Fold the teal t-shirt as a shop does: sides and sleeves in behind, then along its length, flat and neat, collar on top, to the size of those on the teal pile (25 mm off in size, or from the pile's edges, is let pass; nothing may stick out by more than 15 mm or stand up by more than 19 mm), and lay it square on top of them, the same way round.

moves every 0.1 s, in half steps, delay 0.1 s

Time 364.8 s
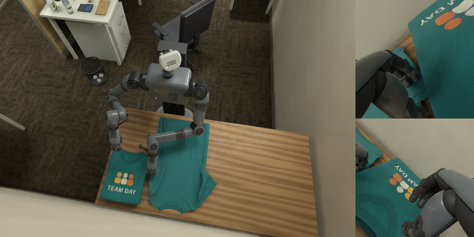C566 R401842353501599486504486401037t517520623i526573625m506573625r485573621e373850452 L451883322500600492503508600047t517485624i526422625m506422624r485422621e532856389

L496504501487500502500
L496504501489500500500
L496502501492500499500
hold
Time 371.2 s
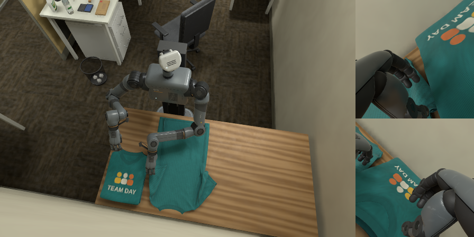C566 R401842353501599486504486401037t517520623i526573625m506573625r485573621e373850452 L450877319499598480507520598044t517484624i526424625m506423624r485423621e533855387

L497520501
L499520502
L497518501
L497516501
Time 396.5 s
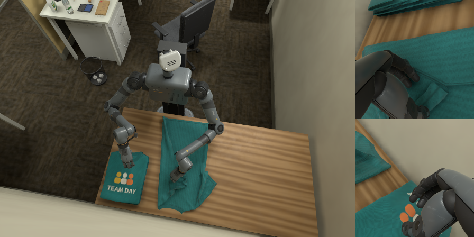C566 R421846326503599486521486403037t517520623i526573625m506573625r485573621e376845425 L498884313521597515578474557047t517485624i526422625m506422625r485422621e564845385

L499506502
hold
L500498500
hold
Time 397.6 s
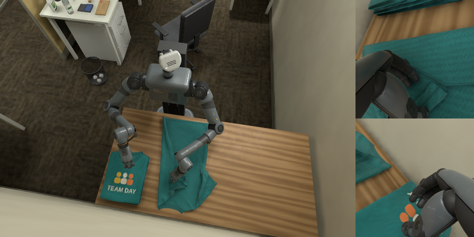C566 R421846326503599486521486403037t517520623i526573625m506573625r485573621e376845425 L498885313521597515578474557047t517485624i526422625m506421625r485422621e564845386

L511496506
L513498507
L516500510
L519498513
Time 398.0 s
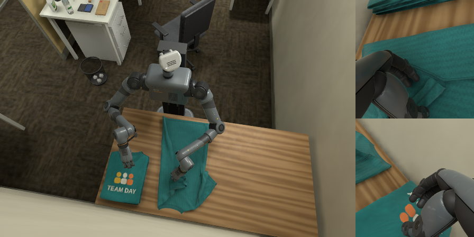C566 R421846326503599486521486403037t517520623i526573625m506573625r485573621e376845425 L501884314522596515578474556047t517485624i526422625m506421625r485422621e566845386

L521498514
L518500515
L518500515
L518500515
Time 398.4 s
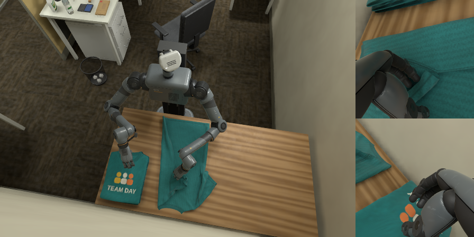C566 R421846326503599486521486403037t517520623i526573625m506573625r485573621e376845425 L505884317522596515578474556047t517485624i526422625m506421625r485422621e569846389

L520500516
L520500516
L519500513
L519500513
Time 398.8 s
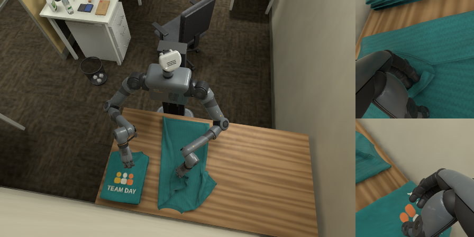C566 R421846326503599486521486403037t517520623i526573625m506573625r485573621e376845425 L509884321522596515578474556047t517485624i526422625m506421625r485422621e573846393

L521500514
L522500516
L520500516
L521500514
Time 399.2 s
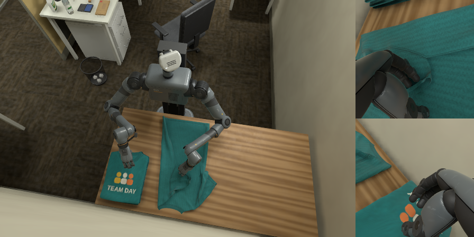C566 R421846326503599486521486403037t517520623i526573625m506573625r485573621e376845425 L513884324522596515578474556047t517485624i526422625m506421625r485422621e577845397

L521500514
L520500516
L519500513
L515500512
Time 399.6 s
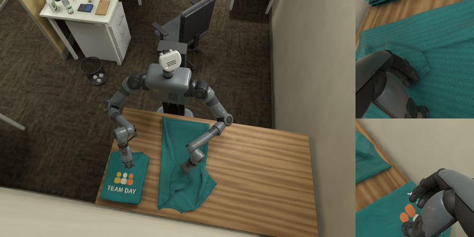C566 R421846326503599486521486403037t517520623i526573625m506573625r485573621e376845425 L518884327522596515578474556047t517485624i526422625m506421625r485422621e581845401

L513498511
L512494508
L513488507500498500500
L511482506
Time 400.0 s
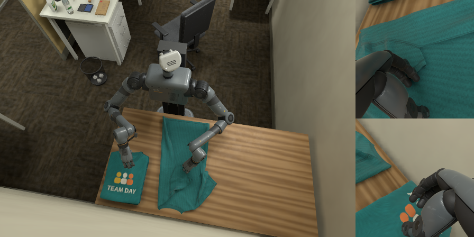C566 R421846326503599486521486403037t517520623i526573625m506573625r485573621e376845425 L520883329522596515578474556047t517485624i526422625m506421625r485422621e583844403

L509478505
L507478505
L505482504
L502488501
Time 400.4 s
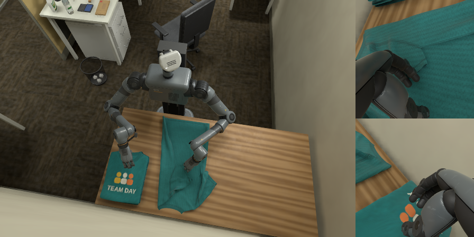C566 R421846326503599486521486403037t517520623i526573625m506573625r485573621e376845425 L522879330522596515578474557047t517485624i526422625m506421625r485422621e585843404

L500492500
hold
hold
hold
L503496499499500502500
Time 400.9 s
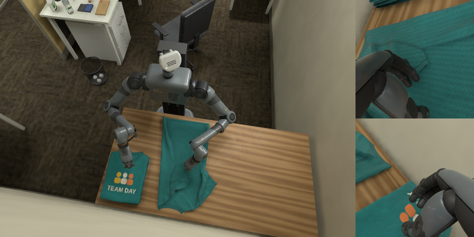C566 R421846326503599486521486403037t517520623i526573625m506573625r485573621e376845425 L522877330522596515578474557047t517485624i526422625m506421625r485422621e585842404

L503490497499498504500
L506480494496494505500
L508472488496490505500
L510468482494486506500
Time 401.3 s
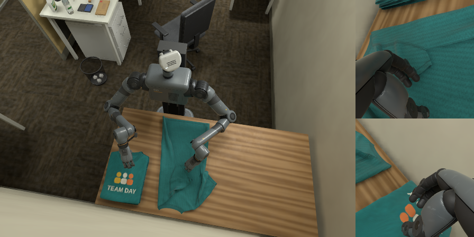C566 R421846326503599486521486403037t517520623i526573625m506573625r485573621e376845425 L523874329518597514577477560047t517485624i526422625m506421625r485422621e586842405

L512464477492484510500
L515466476492484510500
L514470471493484508500
L513476469491484507500
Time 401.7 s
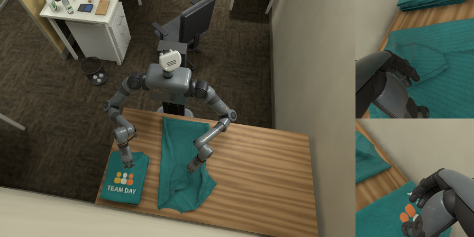C566 R421846326503599486521486403037t517520623i526573625m506573625r485573621e376845425 L526867324510599510571485569047t517485624i526422625m506421625r485422621e587841405

L514480467491484507500
L515484465491484507500
L514486460491484507500
L513488456491484507500
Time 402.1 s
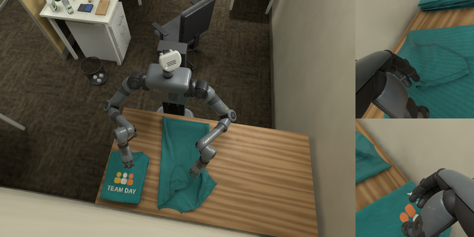C566 R421846326503599486521486403037t517520623i526573625m506573625r485573621e376845425 L528863316504600505562494578047t517485624i526422625m506421625r485422621e586842405

L512490453492484506500
L511492457492486504500
L509496463492488504500
L507498475495492502500
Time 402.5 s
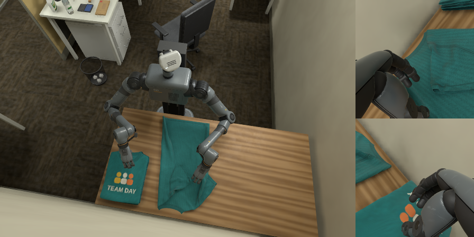C566 R421846326503599486521486403037t517520623i526573625m506573625r485573621e376845425 L531861306499600499553501585047t517485624i526422625m506421625r485422621e584842402

L503500484497496501500
hold
L501500498498498499500
hold
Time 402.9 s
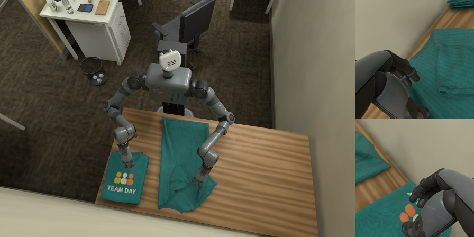C566 R421846326503599486521486403037t517520623i526573625m506573625r485573621e376845425 L532861303498600497551503586047t517485624i526422625m506421625r485422621e583843401

hold
hold
hold
L496500501500502500500
L490500499
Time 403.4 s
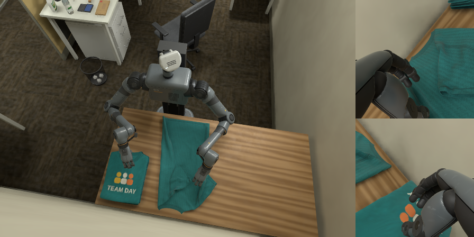C566 R421846326503599486521486403037t517520623i526573625m506573625r485573621e376845425 L532861303499600497550504586047t517485624i526422625m506421625r485422621e583843401

L481500493503504499500
L474502491504506499500
L466504488505510498500
L460506486503510497500
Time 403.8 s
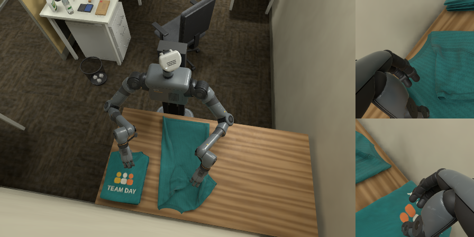C566 R421846326503599486521486403037t517520623i526573625m506573625r485573621e376845425 L527861302499600499553501585047t517485624i526422625m506421625r485422621e581842398

L457508483503510497500
L455510482506512496500
L455510482506512496500
L457510483505510498500
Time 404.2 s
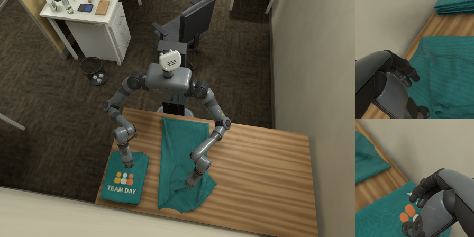C566 R421846326503599486521486403037t517520623i526573625m506573625r485573621e376845425 L518863298502600503560496580047t517485624i526422625m506421625r485422621e576841390

L460512482503510497500
L460512482503510497500
L460512482503510497500
L461514480504510495500
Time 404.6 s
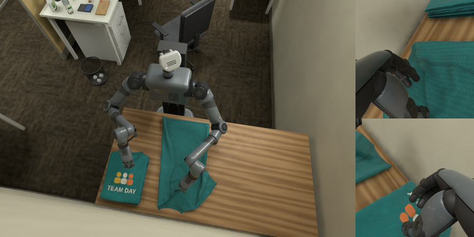C566 R421846326503599486521486403037t517520623i526573625m506573625r485573621e376845425 L509866294505600506566492575047t517485624i526422625m506421625r485422621e569840383

L461514478504510495500
L459514477503510497500
L458516475504512495500
L457520472504512495500
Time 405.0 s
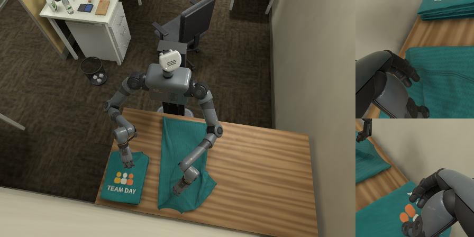C566 R421846326503599486521486403037t517520623i526573625m506573625r485573621e376845425 L501869289509599509571487569047t517485624i526422625m506421625r485422621e560837376

L459520471504510495500
L461522473502510494500
L468524478501508496500
L474526482501506498500
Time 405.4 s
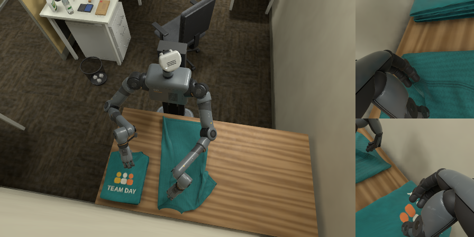C566 R421846326503599486521486403037t517520623i526573625m506573625r485573621e376845425 L492874283514598512576482562047t517485624i526422625m506421625r485422621e548832369

L482530490
L491532497
L496532501500500500500
L499530502
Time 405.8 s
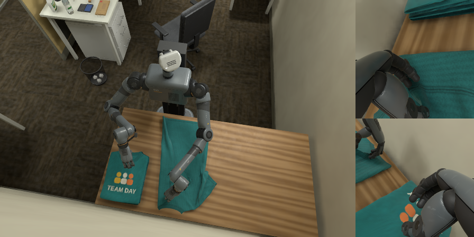C566 R421846326503599486521486403037t517520623i526573625m506573625r485573621e376845425 L489881281514598512577481561047t517485624i526422625m506421625r485422621e541832368

L500522500
L500512500
L500504500
hold
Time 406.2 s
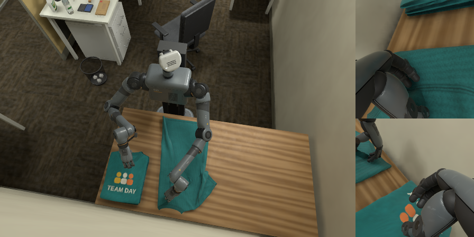C566 R421846326503599486521486403037t517520623i526573625m506573625r485573621e376845425 L489885281515598512577481561047t517485624i526422625m506421625r485422621e540833368

hold
L498500499
L496500499
L492500499
L490500499
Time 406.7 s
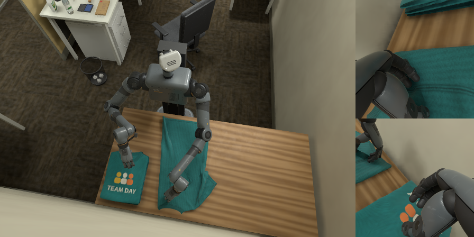C566 R421846326503599486521486403037t517520623i526573625m506573625r485573621e376845425 L488885281514598512577481561047t517485624i526422625m506421625r485422621e540833368

L486500497
L484500497
L482500498
L482500498499500497500
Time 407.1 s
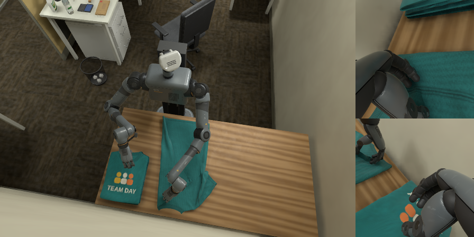C566 R421846326503599486521486403037t517520623i526573625m506573625r485573621e376845425 L485885280514598512577481561047t517485624i526422625m506421625r485422621e537832368

L482500498
L482500496
L482500496
L482500496
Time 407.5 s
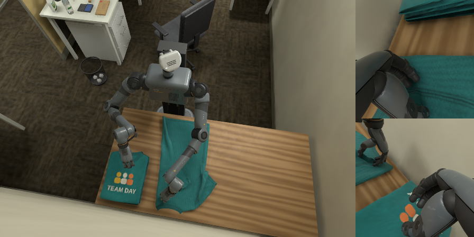C566 R421846326503599486521486403037t517520623i526573625m506573625r485573621e376845425 L481885280515598512577481561047t517485624i526422625m506422625r485422621e533830367

L480500497
L482500498
L484500498i500499499m500500499
L482500498
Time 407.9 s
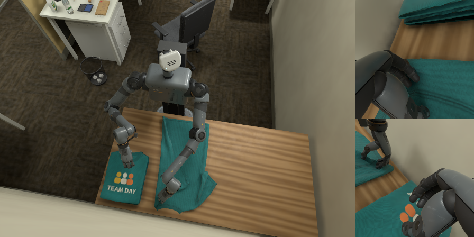C566 R421846326503599486521486403037t517520623i526573625m506573625r485573621e376845425 L478885279515598512577481561047t517485624i526422625m506422625r485422621e529829366

L484500497
L488500498i500499500m500500501
L492500499
Li500500501
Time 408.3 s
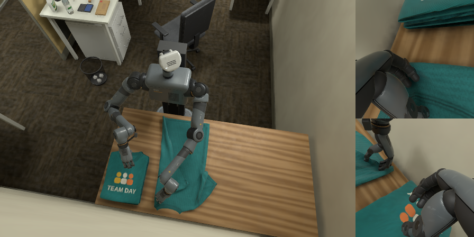C566 R421846326503599486521486403037t517520623i526573625m506573625r485573621e376845425 L474885278515598512577481561047t517485624i526422624m506422624r485422621e526827366

hold
L500500500
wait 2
L500498500
L500494500
L500488500
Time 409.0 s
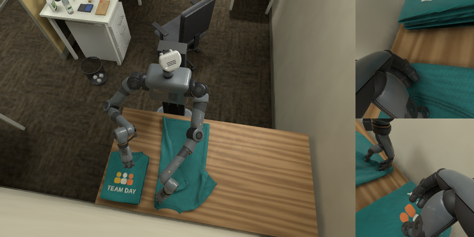C566 R421846326503599486521486403037t517520623i526573625m506573625r485573621e376845425 L474885278515598512577481561047t517485624i526422625m506422625r485422621e525827366

L500484500
L502480501
L502478501
L506484502502502501500
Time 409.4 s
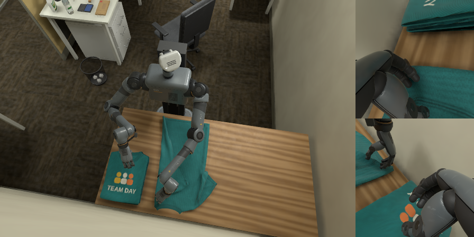C566 R421846326503599486521486403037t517520623i526573625m506573625r485573621e376845425 L474881278515598512577481561047t517485624i526422625m506422625r485422621e526826365

L511490504
L523494506500500500500
L535496508
L543496511
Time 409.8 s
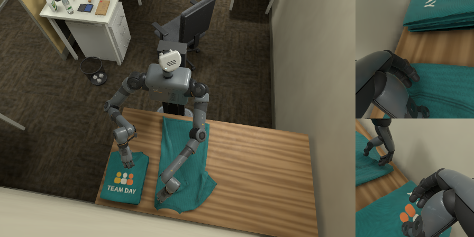C566 R421846326503599486521486403037t517520623i526573625m506573625r485573621e376845425 L478879279515598512577481560047t517485624i526422625m506422625r485422621e530827365

L543496511
L533498508
L523504506
L515514505
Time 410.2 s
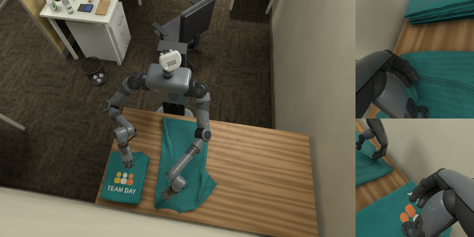C566 R421846326503599486521486403037t517520623i526573625m506573625r485573621e376845425 L486878281515598511577481560047t517485624i526422625m506422625r485422621e539831367

L512522502
L508526501
L506526502
L503518503
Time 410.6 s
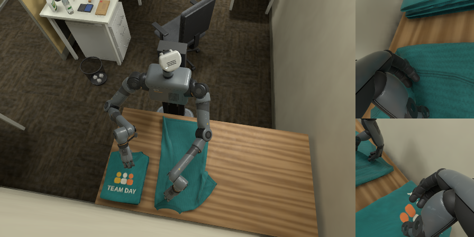C566 R421846326503599486521486403037t517520623i526573625m506573625r485573621e376845425 L488883282515598512577481560047t517485624i526422625m506422625r485422621e540833368

L499510502
L494502500
L487500500
L483500500
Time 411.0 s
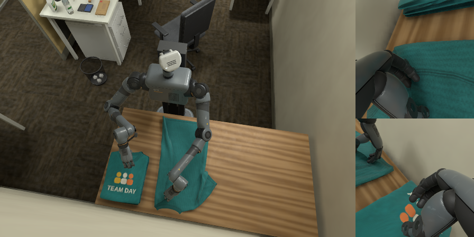C566 R421846326503599486521486403037t517520623i526573625m506573625r485573621e376845425 L488885282515598512577481560047t517485624i526422625m506422625r485422621e540834369

L479500499
L477500498
L477500500
L477500500
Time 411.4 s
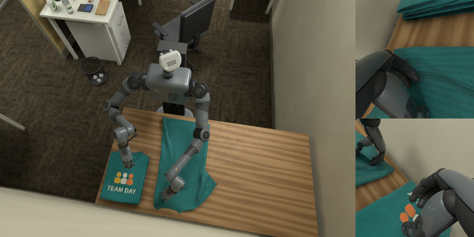C566 R421846326503599486521486403037t517520623i526573625m506573625r485573621e376845425 L483885282515598512577481560047t517485624i526422625m506422625r485422621e537833368

L477500498
L479498499
L481498500
L481500500
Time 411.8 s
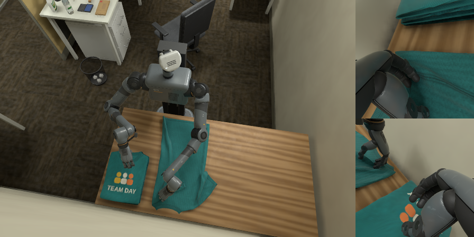C566 R421846326503599486521486403037t517520623i526573625m506573625r485573621e376845425 L478885282515598512577481560047t517485624i526422625m506422625r485422621e533832367

L479500499
L478500501
L477500500
L479500499
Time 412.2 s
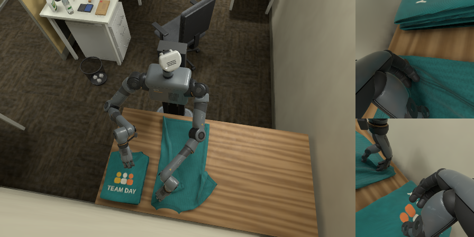C566 R421846326503599486521486403037t517520623i526573625m506573625r485573621e376845425 L474885282515598512577481560047t517485624i526422625m506422625r485422621e529830367

L481500500
L485500501m500499500
L487500500
L492498499m500499499
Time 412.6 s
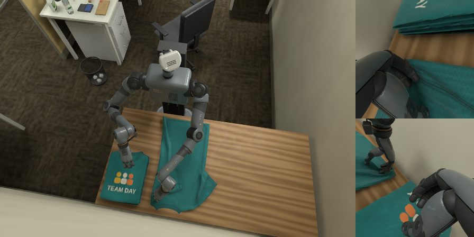C566 R421846326503599486521486403037t517520623i526573625m506573625r485573621e376845425 L470885281515598512577481560047t517485624i526422625m506422625r485422621e525829367

L496496501m500499499
L497492501
L497484501
L499478502m500500501
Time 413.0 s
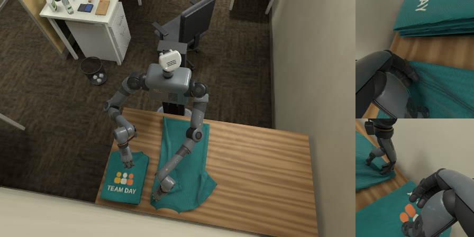C566 R421846326503599486521486403037t517520623i526573625m506573625r485573621e376845425 L469884282515598512577481560047t517485624i526422625m506421624r485422621e524828366

L499474502
L499476502
L500478500
L500486500
